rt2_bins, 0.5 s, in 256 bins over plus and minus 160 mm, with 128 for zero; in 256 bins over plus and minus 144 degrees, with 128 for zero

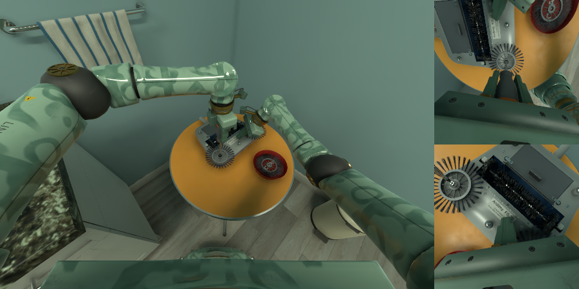R 611 -106 811, 3 51 -86, 99 12 11, 0. L 506 -16 939, 1 -2 -100, -91 -42 0, 32. Base. Head 0 52. Camera 152 0 1334, 62 0 -79, 0 -100 0

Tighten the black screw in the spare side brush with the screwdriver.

0 128 128 128 128 128 128 255 130 131 128 128 128 183 255 128 128 128 128 128
